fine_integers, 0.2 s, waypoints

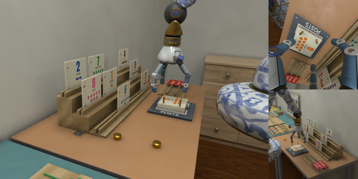R 404 21 95, 1 0 -100, 100 0 1, 110, tips 0 -62 147, 54 32 147, -55 32 147. Base. Camera 277 701 301, 34 -89 -31, -93 -37 5
40446,2083,9545,22176,22160,53,11001,0,-6240,14651,5434,3162,14662,-5535,3165,14661,0,0,0

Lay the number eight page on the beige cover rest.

50846,14305,16419,22262,22051,102,6707,0,-4738,14667,3237,1838,14660,-3203,1821,14660,3,-19,0
